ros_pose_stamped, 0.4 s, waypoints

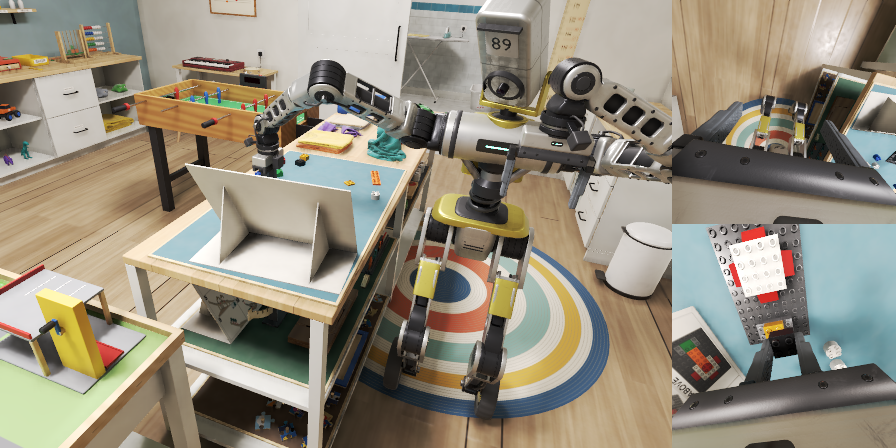R 118 -652 98, -1 0 -100, -100 7 1, 30. L 398 67 347, 0 0 -100, 0 -100 0, 110. Base. Camera 1193 -65 667, -82 -27 -50, -34 94 5
right_pose: {position: {x: 0.1179, y: -0.6522, z: 0.0978}, orientation: {x: 0.683, y: -0.730, z: -0.004, w: 0.003}}
right_gripper: {position: 0.0305}
left_pose: {position: {x: 0.3981, y: 0.0670, z: 0.3466}, orientation: {x: 1.000, y: 0.000, z: 0.000, w: 0.000}}
left_gripper: {position: 0.1100}
base: {forward: 0.0000, left: 0.0000, turn_left: 0.000}

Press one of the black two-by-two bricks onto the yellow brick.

right_pose: {position: {x: 0.1365, y: -0.6518, z: 0.0822}, orientation: {x: 0.673, y: -0.739, z: 0.000, w: 0.002}}
right_gripper: {position: 0.0004}
left_pose: {position: {x: 0.3979, y: 0.0669, z: 0.3466}, orientation: {x: 1.000, y: 0.000, z: 0.000, w: 0.000}}
